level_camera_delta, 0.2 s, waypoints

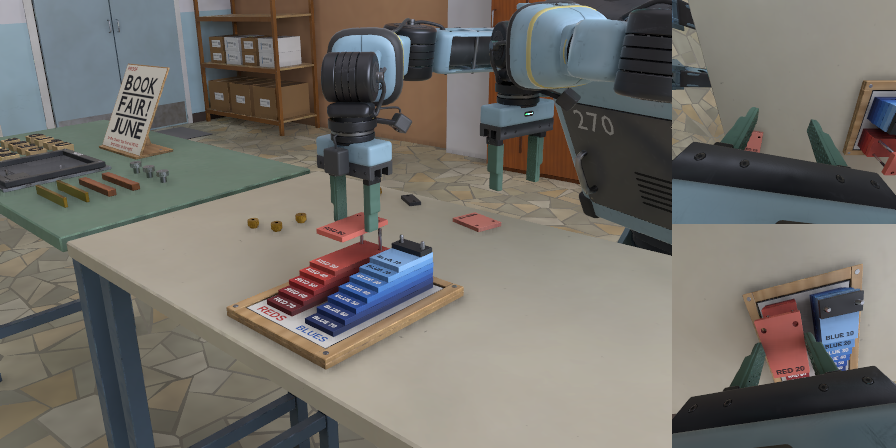R 15 326 942, 0 100 1, 68 1 -73, 55. L 273 299 1027, 0 100 0, -87 1 -50, 69. Base. Camera 434, -2 33 94, 100 5 0

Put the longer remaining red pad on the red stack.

R502502502500500500485 L500500500500500500501
